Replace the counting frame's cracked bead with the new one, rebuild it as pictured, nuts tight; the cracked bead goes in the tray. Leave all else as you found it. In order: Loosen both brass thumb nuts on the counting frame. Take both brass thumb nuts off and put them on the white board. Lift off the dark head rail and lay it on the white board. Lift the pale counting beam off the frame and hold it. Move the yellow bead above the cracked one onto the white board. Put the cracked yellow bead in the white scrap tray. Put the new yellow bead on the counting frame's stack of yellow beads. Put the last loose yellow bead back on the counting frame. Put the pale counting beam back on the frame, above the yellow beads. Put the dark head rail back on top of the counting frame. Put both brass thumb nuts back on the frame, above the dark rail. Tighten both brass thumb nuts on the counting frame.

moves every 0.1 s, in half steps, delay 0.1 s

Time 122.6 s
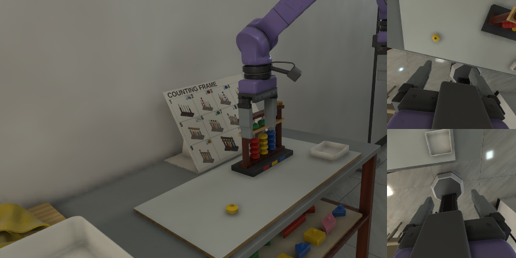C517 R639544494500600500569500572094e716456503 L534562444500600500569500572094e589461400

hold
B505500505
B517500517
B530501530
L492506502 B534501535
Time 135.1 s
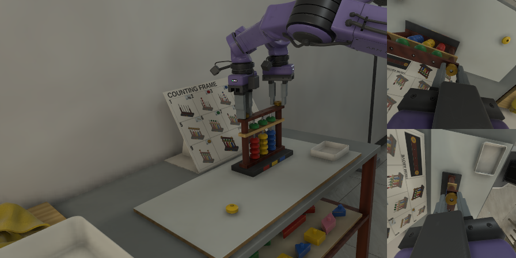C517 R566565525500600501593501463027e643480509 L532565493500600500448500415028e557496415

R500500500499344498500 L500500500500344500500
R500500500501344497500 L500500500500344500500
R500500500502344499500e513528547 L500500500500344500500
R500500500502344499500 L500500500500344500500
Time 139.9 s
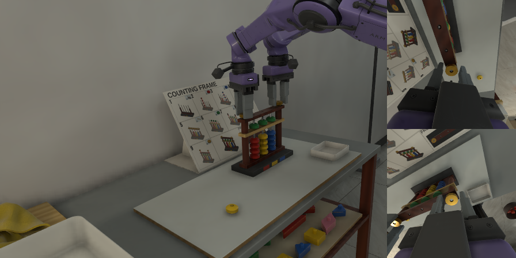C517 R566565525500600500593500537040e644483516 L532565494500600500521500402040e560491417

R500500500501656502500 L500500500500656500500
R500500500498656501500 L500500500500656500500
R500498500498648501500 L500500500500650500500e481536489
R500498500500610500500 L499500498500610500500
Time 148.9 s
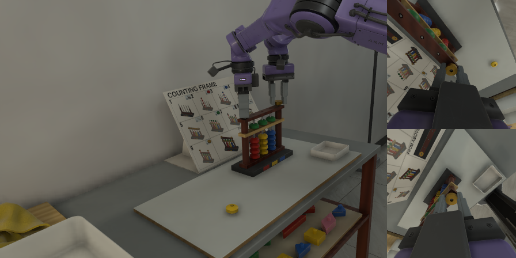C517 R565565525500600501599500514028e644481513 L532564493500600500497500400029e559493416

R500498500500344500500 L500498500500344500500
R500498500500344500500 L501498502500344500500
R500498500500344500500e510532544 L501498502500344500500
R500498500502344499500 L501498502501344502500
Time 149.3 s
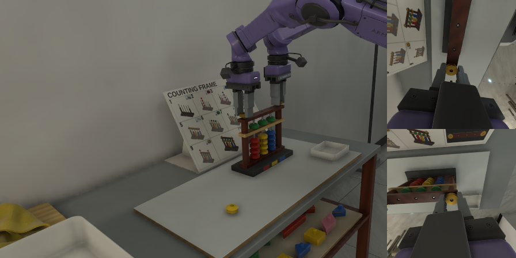C517 R566565525500600500556500583028e646485520 L532564493500600500572500431028e562489418

R500498500502344499500 L501498502501342502500
R500498500502342499500e508536536 L500498500501342502500
R500498500500342500500 L500498500501342502500
R500498500500342500500 L500498500501344502500e533480522
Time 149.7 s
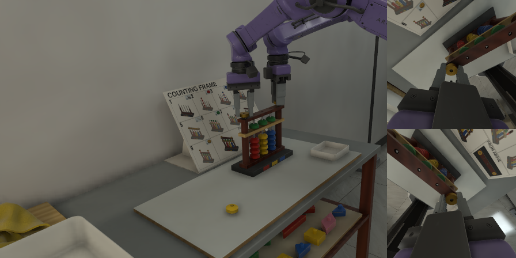C517 R565565525500600500476499597028e647490526 L532564493500600499600500507028e568484422

R500498500500344500500 L500498500501344502500
R500498500502344499500e504540527 L500498500501344502500
R500498500500344500500 L500498500501344502500
R500498500500344500500 L500498500501344502500
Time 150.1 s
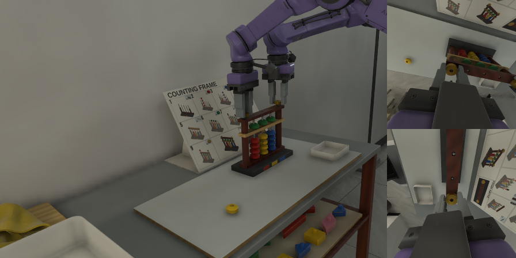C517 R565565525500600500412500547028e648496530 L532564493500600500561500579028e573481426

R500498500500344500500e503542521 L500498500501344502500
R500498500500344500500 L500498500501344502500
R500498500500344500500 L500498500501344502500
R502498499500344500500e502540514 L500498500501342502500
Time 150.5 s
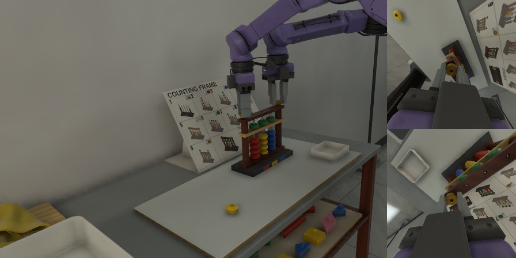C517 R565564525500600500406500466028e649502534 L532564493500600500483500599028e579479430

R502502499500352500500 L500498500500350500500
R502502499500390500500 L500500500500390500500
R500500500500436500500 L500498500500436500500
R500496500 L500496500
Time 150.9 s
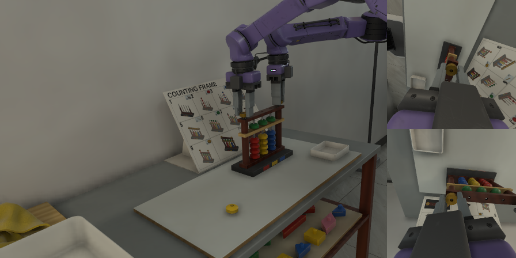C517 R566565525500600500453500412028e649508536 L532564494500600500421500561028e584480435

R500492500 L500492500
R500490500 L500490500
R500490500 L500490500
hold
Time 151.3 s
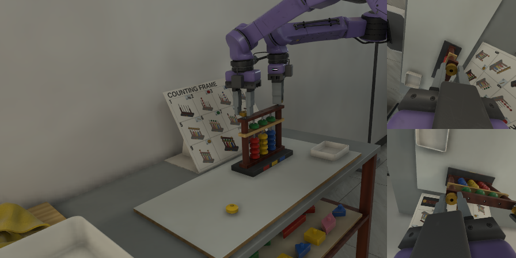C517 R565564525500600500458500409028e649508536 L532563494499600500417500556028e585479435

hold
hold
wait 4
R502484499 L501484497
R506470504500502500500 L500472491500504500500
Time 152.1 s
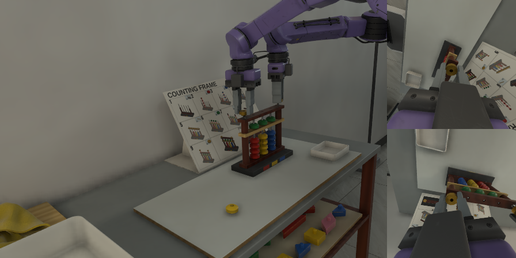C517 R565563525500600500458500409028e649507536 L532563494500600500417500556028e585479435

R521470517500520500500 L497472475500520500500
R540480534500540500500e540482528 L496482453500540500500
R561496555500568500500e562482542 L492496426500562500500
R578510572500586500500e577484550 L487504407499580498500
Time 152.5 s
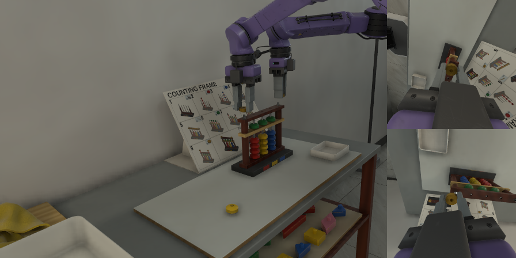C517 R569559528499600500448500414028e651505537 L531559489499600500424499565028e585476432

R582526576499598498500e582486548 L487510393499592498500e471454414
R577540570499602498500e574492540 L488516391499598498500
R563568554499596498500e557506531 L489530397500600500500
R546596542500590500500e538522524 L490546412500602500500
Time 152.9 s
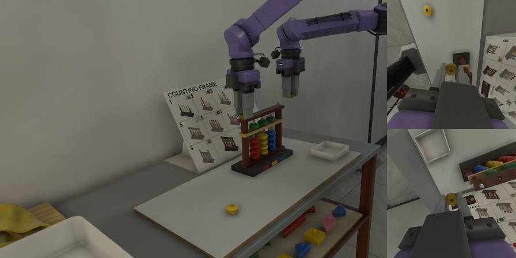C517 R581563539500600500413500451028e663503544 L529561474500600500463500593028e582469421

R528622527500580500500e517536516 L491576434500600500500
R514638516500576500500e500544509 L494600454498596501500
R505644506500572500500e486546502 L496622473498592501500
R503644501500568500500e475554499 L498634486500588500500
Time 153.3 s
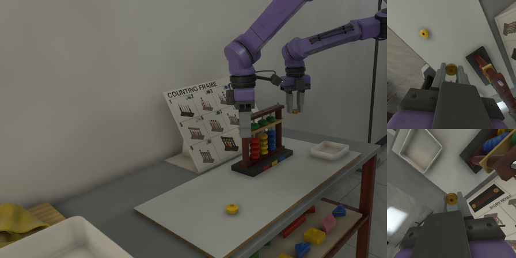C517 R585581543500600500400500493028e667507547 L528572463500600500515500599028e574469411

R502628499500560500500 L501638493500584500500
R500606500501548502500 L502636499500582500500
R500568500501532502500 L502620499500572500500
R500536500 L501598502500560500500
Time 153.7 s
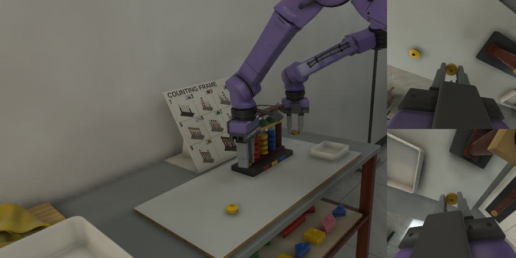C517 R586601543501600500403501525028e664514547 L528593462500600500557500582028e565480412

L500564500503538501500
hold
L502512499
L502502499500502500500
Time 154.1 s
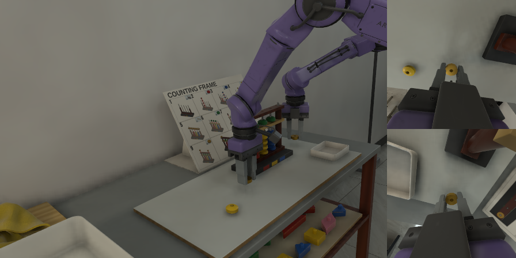C517 R586604543500600500404500529028e663516547 L527604462500600500573500568028e560488413

hold
hold
hold
R500512500 L500510500
R500524500 L500522500
